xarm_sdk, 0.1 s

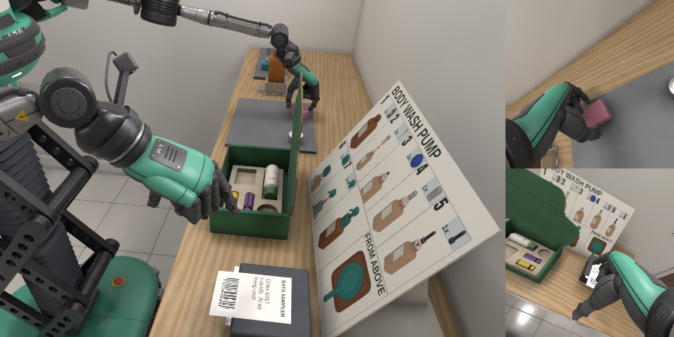R 502 -266 188, -1 24 -97, 100 0 -1, 72, tips 15 -12 123, 15 105 124, 6 44 75, -10 40 66, -21 39 60. L 677 389 43, -12 -2 -99, -98 -17 12, 36, tips 15 -12 125, 15 -82 125, 6 -43 74, -10 -40 66, -22 -39 60. Base. Camera 611 -642 535, -6 81 -59, 99 10 4
right.set_servo_cartesian([502.3, -266.2, 188.3, -179.6, -13.6, 89.9])
right.set_gripper_position(638)
right.move_thumb(15.1, -12.3, 123.0)
right.move_index(14.9, 105.4, 123.6)
right.move_middle(6.0, 44.0, 74.6)
right.move_ring(-9.9, 39.8, 66.2)
right.move_little(-21.0, 38.7, 59.8)
left.set_servo_cartesian([676.7, 389.5, 43.4, 173.0, 0.1, -80.0])
left.set_gripper_position(319)
left.move_thumb(15.0, -11.6, 124.8)
left.move_index(14.9, -82.2, 125.5)
left.move_middle(6.2, -43.1, 73.9)
left.move_ring(-9.8, -40.3, 66.2)
left.move_little(-21.6, -39.3, 59.8)
base.move(0.0, 0.0, 0.0)

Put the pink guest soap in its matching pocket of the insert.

right.set_gripper_position(634)
right.move_thumb(14.9, -12.0, 123.1)
right.move_index(14.8, 105.7, 124.2)
right.move_middle(6.1, 44.0, 74.5)
right.move_ring(-10.3, 40.1, 65.7)
right.move_little(-21.5, 38.5, 59.5)
left.set_servo_cartesian([677.0, 389.4, 36.6, 173.1, 0.1, -80.0])
left.move_thumb(15.1, -11.7, 124.8)
left.move_index(15.0, -81.9, 125.5)
left.move_middle(6.2, -43.2, 73.8)
left.move_ring(-9.9, -40.2, 66.0)
left.move_little(-21.0, -39.4, 59.6)
base.move(0.0, 0.1, 0.0)
